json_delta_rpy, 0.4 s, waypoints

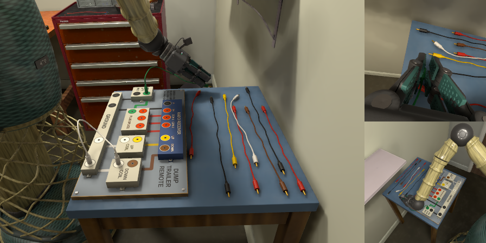R 704 177 60, 78 8 -62, 10 -99 1, 10. Camera 850 -690 493, -21 79 -58, 97 23 -3

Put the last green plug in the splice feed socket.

{"arm": {"position": {"x": -59.0, "y": -51.2, "z": 25.6}, "rotation": {"roll": -2.5, "pitch": 24.5, "yaw": 14.5}, "grip": 0.00}}
